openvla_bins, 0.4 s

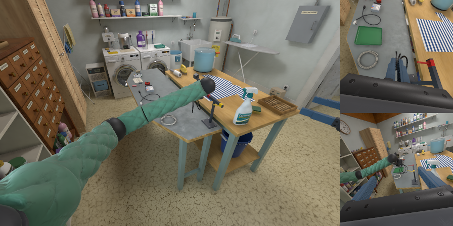R 454 -23 466, -59 -41 69, 81 -33 49, 110. L 157 -116 944, -14 10 99, 98 -11 15, 7. Camera 1509, 0 -81 -59

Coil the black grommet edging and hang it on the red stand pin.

128 128 128 128 128 128 255 139 123 130 127 118 120 0
